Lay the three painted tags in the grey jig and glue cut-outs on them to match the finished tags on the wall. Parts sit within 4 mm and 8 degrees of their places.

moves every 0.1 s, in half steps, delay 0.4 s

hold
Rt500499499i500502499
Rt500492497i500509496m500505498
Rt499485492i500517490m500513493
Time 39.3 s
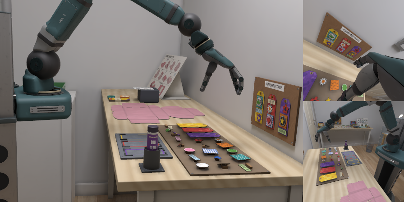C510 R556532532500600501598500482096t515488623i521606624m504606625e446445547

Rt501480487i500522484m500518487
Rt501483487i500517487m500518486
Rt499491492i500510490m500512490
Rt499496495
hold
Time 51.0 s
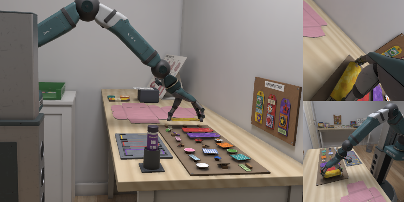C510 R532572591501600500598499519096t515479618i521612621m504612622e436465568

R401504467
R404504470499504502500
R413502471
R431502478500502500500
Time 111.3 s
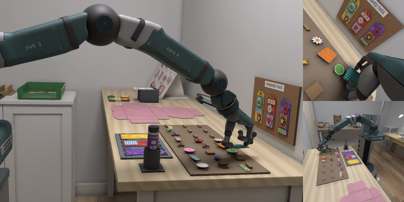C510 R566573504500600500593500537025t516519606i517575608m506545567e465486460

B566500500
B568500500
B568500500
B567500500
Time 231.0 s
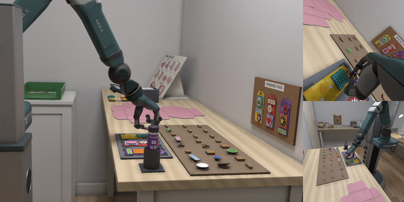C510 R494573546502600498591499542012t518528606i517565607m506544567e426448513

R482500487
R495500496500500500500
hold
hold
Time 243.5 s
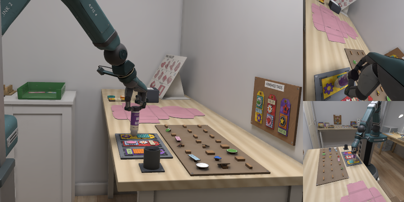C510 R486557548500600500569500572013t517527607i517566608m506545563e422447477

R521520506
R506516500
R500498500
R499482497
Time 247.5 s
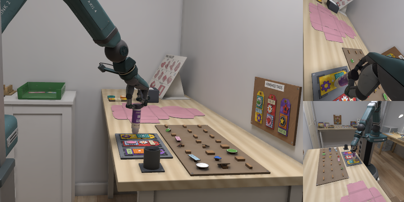C510 R487555547500600500570500571013t517527607i517566608m506545563e421445475

R498476499
R500476500
R500486500
R500494500
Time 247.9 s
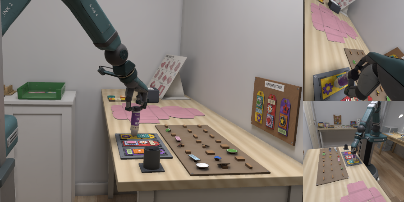C510 R486557548500600500570500572013t517527607i517566608m506545563e422447477

hold
hold
R505496481500504500500
R509490459500508500500
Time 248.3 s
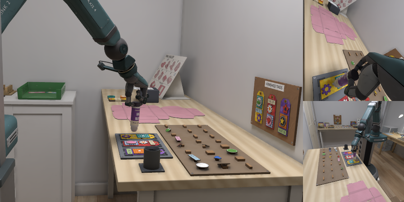C510 R486553548500600500570500572013t517527607i517566608m506545563e421445475

R513484432500512500500
R518480413500516500500
R522478401500518500500
R524478396500520500500
R524478391499522502500
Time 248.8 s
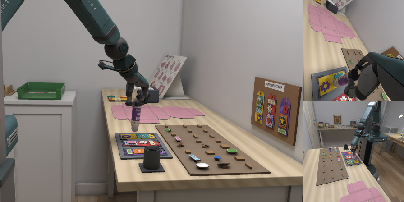C510 R487552544500600500572500570013t517527607i517566608m506545563e420444473

R525478390497522501500
R525476390498522499500
R525476390500524500500
R525478388499526502500
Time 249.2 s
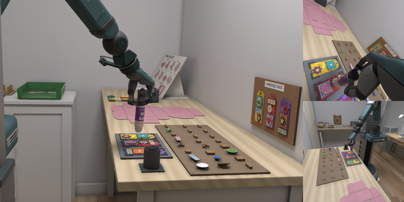C510 R491547524500600501581499559013t517527607i517566608m506545563e415439462

R526482390497526501500
R524492396498524499500
R522502408498520499500
R515524437498514499500
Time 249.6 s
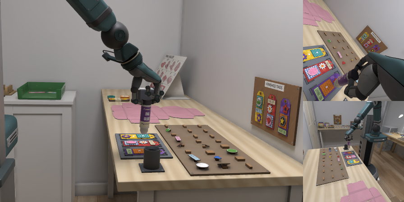C510 R496542501500600501590499544013t517527607i517566608m506545563e409435453

R509546465
R504556484500504500500
R503554493500502500500
R501544496
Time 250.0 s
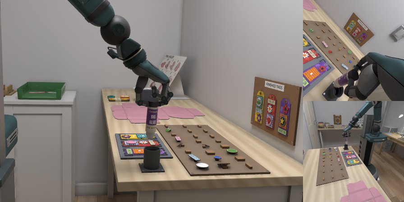C510 R501540480500600501596500528013t517527607i517566608m506545563e406434448

R501532498
R500520500
R500510500t500504498i501494497
R500504500t500501499i500498499
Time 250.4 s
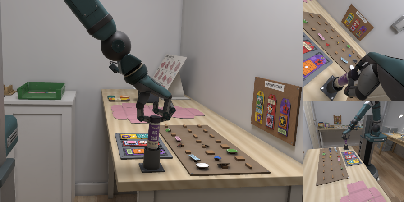C510 R502551476500600501597500524013t517527607i517566608m506545563e414436449

Rt500499500i500501500
Rt500496501i500503500
Rt499494500i499505500
Rt497491501i499509499m500499505
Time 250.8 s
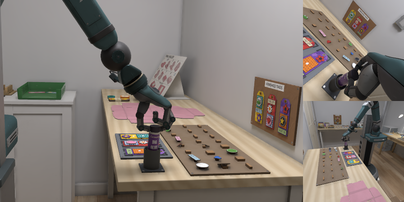C510 R502556476500600500597500524013t517527606i517566608m506545563e418438450

Rt499494500i499507500m500498507
Rt500497500i500504500m500499508
Rt501500499m500500506
Rm500501504
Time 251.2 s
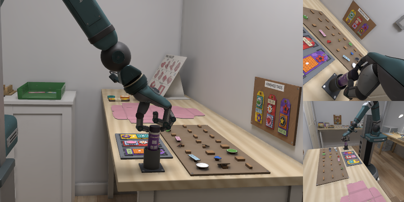C510 R502556476500600500597500524019t517523607i517569608m506545563e418438450

hold
hold
R500490500m500500501
R500480500t500504500i500495500
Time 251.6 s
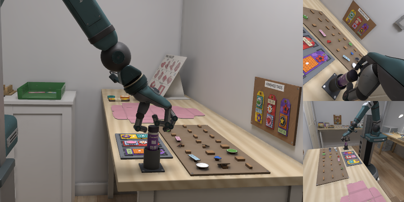C510 R502557476500600500597500524027t516518607i516576608m506543571e418438450

R503468503t500509500
R512462507500498500500t500504500i500495500
R534474517498496499500i501495500
R556492527498494499500t500499500i500495500
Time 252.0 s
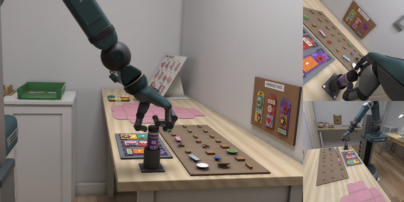C510 R502556476500600500597500524027t517518606i517576608m506544574e417438450

R573514538497492501500i500497500
R579532540498492499500t501503500
R571554538499494497500
R562570534499494497500i500497499m500500499
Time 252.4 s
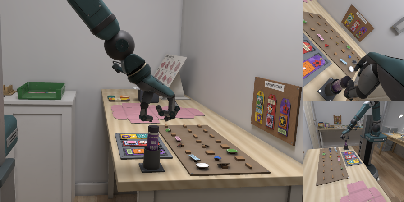C510 R505549478501600500597499526018t517523606i517570608m506544574e415437450

R553576529t500502500i500499500m500500501
R545574523499496497500t500502499i501497499m500500499
R534558517t500501500i500501500m500500501
R523540513
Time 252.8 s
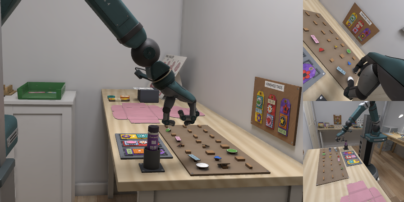C510 R521556486500600498595500531015t517525606i517567608m506544574e431444455

R511520506500498500500
hold
hold
hold
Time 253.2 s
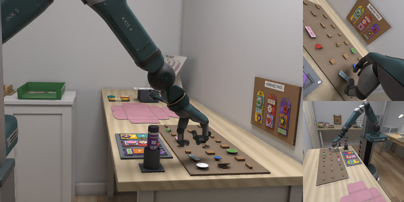C510 R531571491501600497594500534012t517527606i518565607m506544574e445456460

R500516500
R500530500501500498500
R500528500
R498522499
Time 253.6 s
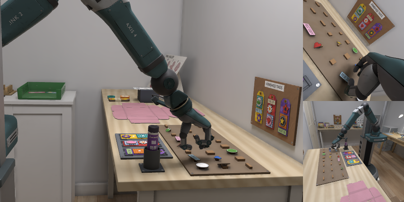C510 R533573492501600497594500534012t517527606i518566607m506544575e447458461

R500514500
R500510500
hold
hold
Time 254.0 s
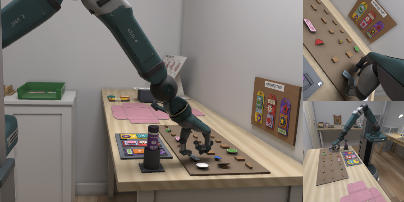C510 R533578492502600497594500534012t517527606i518566607m506544575e449460462

Rt500505500i500495500
hold
hold
Ri500495500
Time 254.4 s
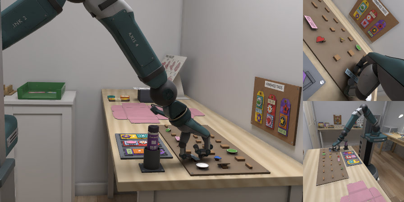C510 R533580492502600497594499534012t517527606i518566607m506544575e450461462

Rt500501500
Rt500502500i500496500
Rt500499499i500499499
Rt501501499i501498499m500500497
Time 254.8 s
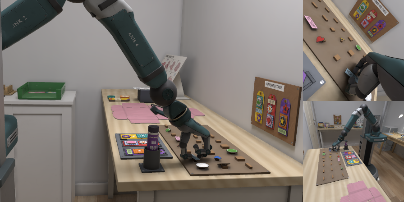C510 R533580492502600497594499534006t517532606i518562608m506544575e450461462

hold
Rt500502499i500497499m500500497
Rt500502499i500497499m500500497
Rm500500497
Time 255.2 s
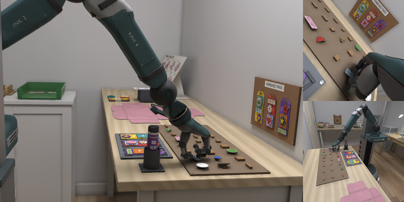C510 R533580492502600497594499534004t517532606i518559608m506544575e450461462

Rm500500497
R500500500m500500497
R500494500
R500484500
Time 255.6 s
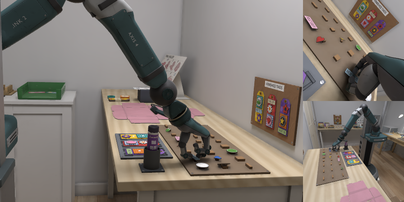C510 R533580492502600497594499534004t518533606i518559608m506544571e450461462

R500470500
R500462500
R500472500
hold
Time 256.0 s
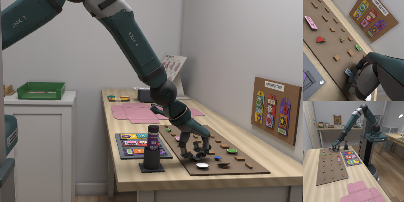C510 R533580492502600497594499534003t518533606i518559608m507544567e450461462

hold
hold
hold
B505500500
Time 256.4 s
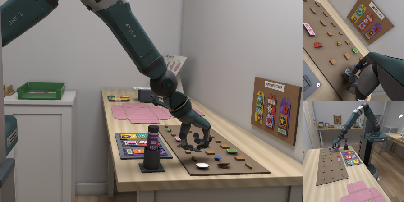C510 R533573492502600497594499534003t518533606i518559608m507544567e447458461

B515500500
B526500500
B535500500
B544500500
B552500500
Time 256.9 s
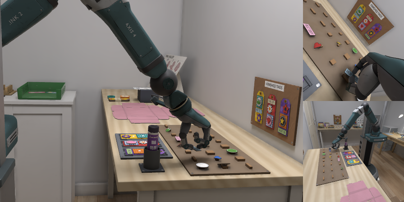C510 R533573492502600497594499534003t518533606i518559608m507544567e447458462

B558500500
B562500500
B565500500
B567500500
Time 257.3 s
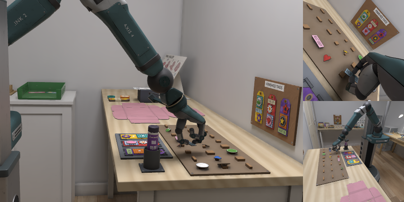C510 R530573506502600497594499534003t518533606i518559608m507544567e445458476

B568500500
B566500500
B561500500
B556500500
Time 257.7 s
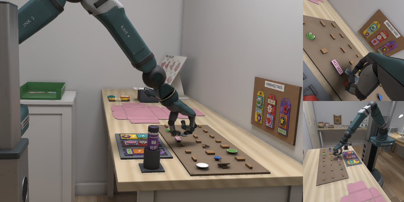C510 R526573533502600497594499534003t518533606i518559608m507544567e440458503

B550500500
B542500500
B532500500
B523500500
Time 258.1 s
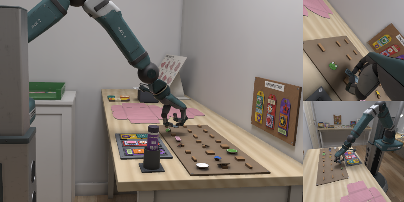C510 R521573562502600497594499534003t518533606i518559608m507544567e436458531

B513500500
hold
hold
hold
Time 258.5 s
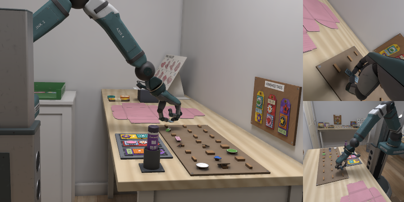C510 R518573580502600497594499534003t518533606i518559608m507544567e433458550

hold
hold
hold
R488500487500502500500
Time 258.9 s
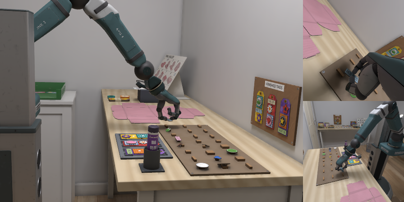C510 R518573583502600497594499534003t518533606i518559608m507544567e432458553

R474500473500504500500
R457500456500506500500t499501499i501496498
R445502443500508500500
R436502433500510500500
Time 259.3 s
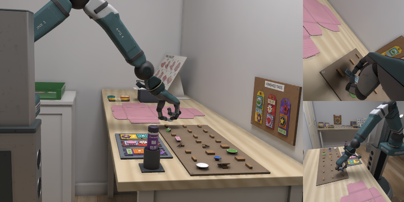C510 R518573583502600497594499534003t518533606i518559608m507544567e432458553

R433502428500512500500
R430502424499512502500
R431502427499512502500
R436502431499512502500
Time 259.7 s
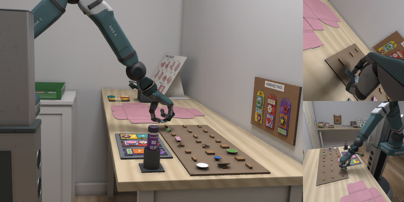C510 R509574574502600497595499530003t518533606i518559608m506544567e428453549

R444504438500512500500
R461510455500510500500
R476514472499506502500
R490510486
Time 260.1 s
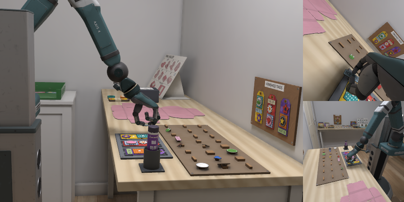C510 R494574559502600497598499521003t517533606i519559608m506544567e420446543

hold
R501500498
hold
B501500500
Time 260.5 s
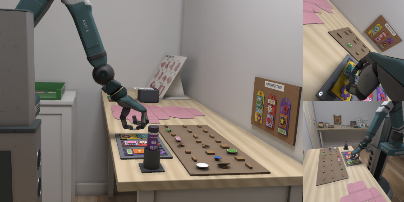C510 R485576549501600497599499514003t517533606i519559608m506544567e417444539

B508500500
B519500500
B525500500
B520500500
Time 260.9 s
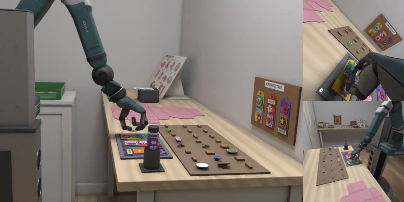C510 R484576549501600497599500514003t517533606i519559608m506544567e417444539

hold
hold
hold
hold
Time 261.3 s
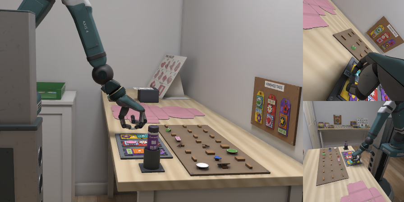C510 R483576557501600496599500514003t517533606i519559608m506544567e416444545

hold
hold
R503502482500504500500
R506502466500508500500
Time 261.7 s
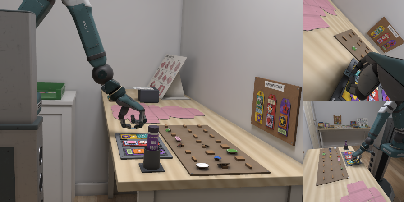C510 R483576557501600497599500514003t517533606i519559608m506544567e416444547

R509500460500510500500
R506498462500510500500
R503498475
hold
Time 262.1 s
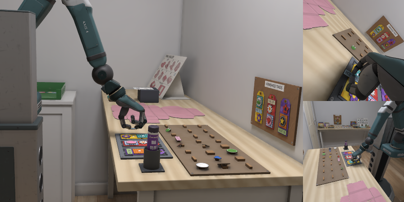C510 R483577555501600497599500512003t517533606i519559608m506544567e416444547

hold
Rt500502499
R501502498
R501508498
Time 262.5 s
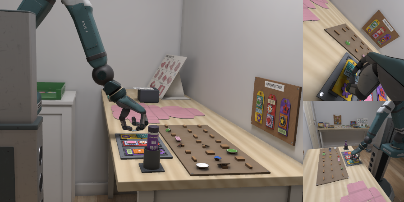C510 R485576549501600497600500507003t517533606i519559608m506544567e417444544

R501512498
R501514498
R501516498
R500514500
